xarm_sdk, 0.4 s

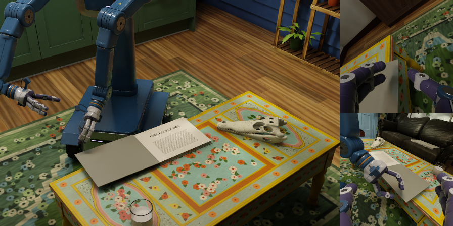R 621 -112 216, 2 96 -28, 96 5 26, 126, tips 0 -75 146, 12 74 147, -12 74 147. L 645 15 69, 82 -19 -55, -56 -51 -65, 36, tips 0 27 146, 12 -26 147, -12 -26 147. Camera 1998 587 1181, -82 -12 -56, -15 99 1
right.set_servo_cartesian([620.6, -111.7, 216.0, 136.9, -67.4, 133.9])
right.set_gripper_position(850)
right.move_thumb(0.0, -74.9, 145.6)
right.move_index(11.5, 73.7, 146.7)
right.move_middle(-11.5, 73.7, 146.7)
left.set_servo_cartesian([644.6, 14.8, 69.1, -129.9, -31.5, -79.5])
left.set_gripper_position(240)
left.move_thumb(0.0, 27.0, 145.8)
left.move_index(11.5, -25.7, 146.8)
left.move_middle(-11.5, -25.7, 146.8)

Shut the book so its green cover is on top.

right.set_servo_cartesian([620.7, -111.8, 215.9, 137.0, -67.4, 133.9])
right.move_index(11.5, 73.6, 146.8)
right.move_middle(-11.5, 73.6, 146.8)
left.set_servo_cartesian([663.5, 38.0, 38.4, -129.8, -30.6, -78.2])
left.move_thumb(0.0, 27.0, 145.9)
left.move_index(11.5, -26.1, 146.9)
left.move_middle(-11.5, -26.1, 146.9)
